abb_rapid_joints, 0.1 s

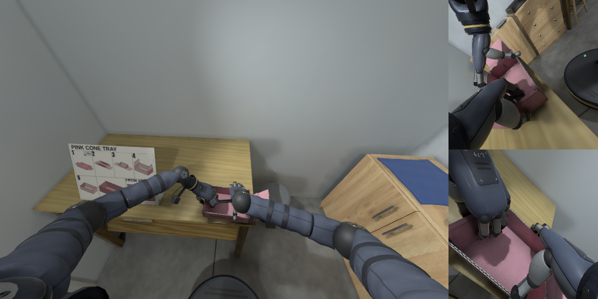R joints 40 21 -79 96 10 -73 72, 474 -12 847, -5 0 -100, 99 11 -5, 96, tips 15 -36 106, 21 130 107, 4 130 108, -12 131 105, -30 124 85. L joints 41 35 -68 78 90 -58 -72, 468 120 830, 0 0 -100, 12 99 0, 25, tips 16 -33 123, 21 -72 125, 4 -72 125, -13 -73 121, -28 -70 109. Torso joints 826. Base. Camera 131 6 1541, 72 6 -70, 8 -100 0
T_ROB_R: MoveAbsJ [39.7,21.4,-79.4,96.2,10.5,-72.6,72.4], vmax, fine, tool0;
T_ROB_R: g_MoveTo 96.0;
T_ROB_R: Set_thumb [15.5,-36.5,105.7];
T_ROB_R: Set_index [21.0,130.1,106.6];
T_ROB_R: Set_middle [4.0,130.4,108.3];
T_ROB_R: Set_ring [-12.2,130.6,104.8];
T_ROB_R: Set_little [-30.3,123.9,84.9];
T_ROB_L: MoveAbsJ [41.5,35.3,-67.8,78.4,90.0,-57.7,-71.9], vmax, fine, tool0;
T_ROB_L: g_MoveTo 24.7;
T_ROB_L: Set_thumb [15.8,-32.6,123.4];
T_ROB_L: Set_index [21.3,-72.4,125.5];
T_ROB_L: Set_middle [4.0,-72.2,125.5];
T_ROB_L: Set_ring [-12.7,-72.7,121.3];
T_ROB_L: Set_little [-27.6,-69.6,109.0];
Set_torso [825.5];
Set_base [0.0,0.0,0.0];

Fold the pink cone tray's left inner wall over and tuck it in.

T_ROB_R: MoveAbsJ [39.5,21.4,-79.6,95.8,9.8,-72.1,72.6], vmax, fine, tool0;
T_ROB_R: Set_thumb [15.3,-32.9,108.3];
T_ROB_R: Set_index [20.4,128.6,107.7];
T_ROB_R: Set_middle [4.1,129.9,108.8];
T_ROB_R: Set_little [-30.4,124.8,83.5];
T_ROB_L: MoveAbsJ [41.5,35.3,-67.8,78.3,90.0,-57.8,-72.0], vmax, fine, tool0;
T_ROB_L: g_MoveTo 7.2;
T_ROB_L: Set_thumb [15.8,-38.6,121.4];
T_ROB_L: Set_index [20.3,-65.4,124.5];
T_ROB_L: Set_middle [4.0,-69.4,124.5];
T_ROB_L: Set_ring [-12.7,-71.7,121.3];
T_ROB_L: Set_little [-27.6,-68.8,109.0];
